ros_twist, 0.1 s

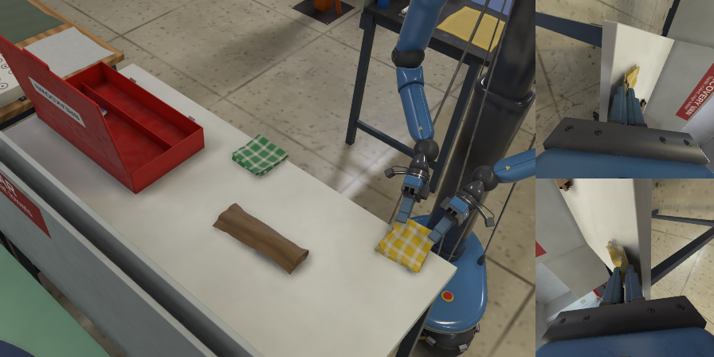R 390 -3 40, 82 28 -50, -52 0 -86, 10. L 383 100 40, 85 -10 -51, 52 1 86, 4. Base. Camera 1457 400 1305, -52 -46 -72, -68 74 3

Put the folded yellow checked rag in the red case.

right_twist: {linear: {x: 0.034, y: 0.001, z: 0.089}, angular: {x: 0.01, y: 0.27, z: -0.01}}
right_gripper: {position: 0.005}
left_twist: {linear: {x: 0.042, y: 0.005, z: 0.095}, angular: {x: -0.01, y: 0.31, z: 0.00}}
left_gripper: {position: 0.001}
cmd_vel: {linear: {x: 0.000, y: 0.000}, angular: {z: 0.00}}
